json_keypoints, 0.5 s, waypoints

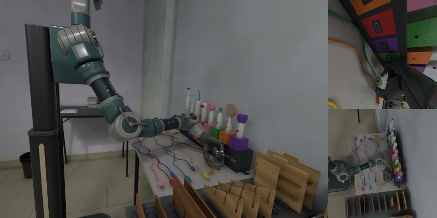R 603 -313 16, -15 -60 -78, 97 -23 -1, 21, tips 15 22 124, 15 72 125, 6 43 74, -10 40 66, -21 39 60. Base. Camera 153 -820 355, 35 92 -17, 94 -34 6
{"arm": {"points": [620.9, -240.9, 109.9, 583.5, -308.8, 16.1, 623.0, -318.2, 15.9], "thumb": [14.5, 22.1, 124.2], "index": [15.2, 72.0, 125.5], "middle": [6.1, 43.4, 74.2], "ring": [-9.7, 40.1, 66.2], "little": [-21.2, 39.3, 59.6]}, "base": [0.0, 0.0, 0.000]}

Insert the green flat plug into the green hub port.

{"arm": {"points": [621.0, -240.3, 107.5, 583.7, -308.2, 13.7, 623.0, -317.5, 13.5], "thumb": [14.7, 21.8, 124.2], "index": [15.1, 72.1, 125.5], "middle": [6.0, 43.8, 73.3], "little": [-20.8, 39.2, 59.0]}, "base": [0.0, 0.1, 0.000]}
